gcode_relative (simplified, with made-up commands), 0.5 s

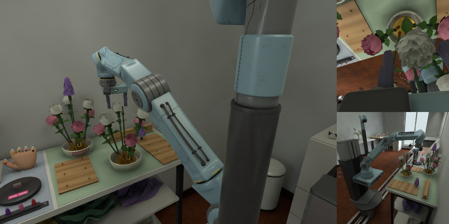R 648 101 254, -2 0 -100, -18 -98 0, 61. Base. Camera -179 392 534, 76 -55 -35, -59 -81 0

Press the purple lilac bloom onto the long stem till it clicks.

G91 G1 X-2.4 Y-25.7 Z40.9 A0.5 B-1.8 C8.0 S55.8
